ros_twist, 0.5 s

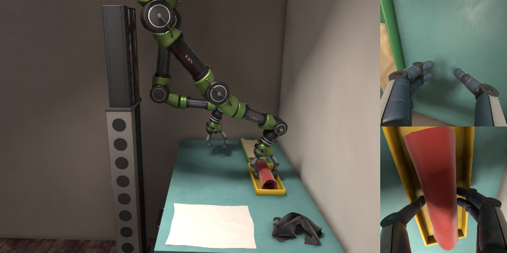R 557 -72 841, 15 0 -99, 99 0 15, 55, tips 0 -41 145, 12 31 146, -12 31 146. L 344 222 864, 24 0 -97, -97 0 -24, 39, tips 0 29 145, 12 -27 147, -12 -28 147. Base. Camera 266 -1498 1491, -5 96 -28, 100 5 -1

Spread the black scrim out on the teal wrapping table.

right_twist: {linear: {x: 0.000, y: -0.001, z: 0.000}, angular: {x: 0.00, y: 0.00, z: 0.00}}
right_gripper: {position: 0.071}
right_thumb: {thumb_x: 0.000, thumb_y: -0.014, thumb_z: 0.002}
right_index: {index_x: 0.000, index_y: 0.017, index_z: 0.001}
right_middle: {middle_x: 0.000, middle_y: 0.018, middle_z: 0.001}
left_twist: {linear: {x: 0.000, y: 0.000, z: 0.000}, angular: {x: 0.00, y: 0.00, z: 0.00}}
left_gripper: {position: 0.039}
left_thumb: {thumb_x: 0.000, thumb_y: 0.000, thumb_z: 0.000}
left_index: {index_x: 0.000, index_y: 0.000, index_z: 0.000}
left_middle: {middle_x: 0.000, middle_y: 0.000, middle_z: 0.000}
cmd_vel: {linear: {x: 0.000, y: 0.000}, angular: {z: 0.000}}
